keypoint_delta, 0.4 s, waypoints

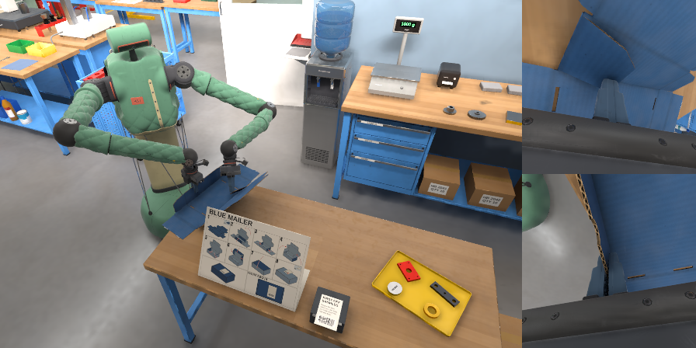R -379 1162 1245, -1 100 1, 79 2 -62, 3. L -193 1170 1246, 4 78 -62, -53 -51 -68, 0. Base. Camera 1212, -3 65 76, 100 4 0

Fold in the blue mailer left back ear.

R500502500503501498496501504 L498442549490500499495505505 B500500500
